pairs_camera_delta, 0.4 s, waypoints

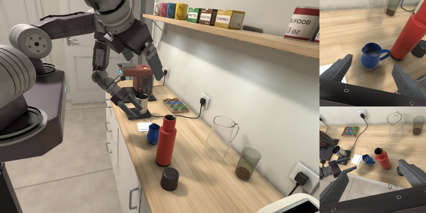R -45 -114 496, 24 40 88, 72 53 -44, 110. L -118 30 955, 70 70 15, -23 41 -88, 88. Camera 647, 11 -88 -46

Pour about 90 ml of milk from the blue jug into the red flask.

R: position x=+0 y=+0 z=+0 rotation rx=+0.1 ry=+0.0 rz=+0.0 | L: position x=+6 y=+18 z=+6 rotation rx=+1.0 ry=-1.1 rz=+0.1
